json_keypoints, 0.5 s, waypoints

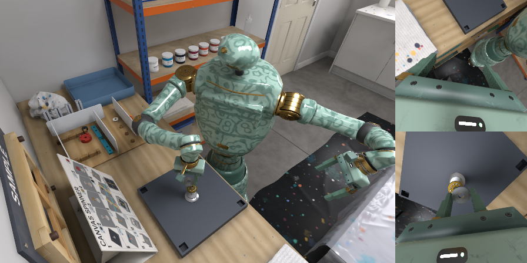R 466 -48 137, 0 0 -100, 26 -96 0, 41. L 361 411 274, 14 -54 -83, -96 -27 1, 110. Base. Camera 977 171 934, -68 -26 -68, -39 92 4
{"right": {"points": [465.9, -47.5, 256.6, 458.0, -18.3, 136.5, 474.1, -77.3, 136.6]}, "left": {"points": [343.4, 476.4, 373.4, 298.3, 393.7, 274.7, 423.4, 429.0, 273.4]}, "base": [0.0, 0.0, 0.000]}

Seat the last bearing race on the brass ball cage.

{"right": {"points": [464.4, -33.4, 256.8, 457.1, -6.2, 136.9, 472.4, -59.1, 136.6]}, "left": {"points": [343.0, 476.2, 373.4, 297.9, 393.4, 274.8, 423.0, 428.7, 273.6]}, "base": [0.1, -0.1, 0.000]}
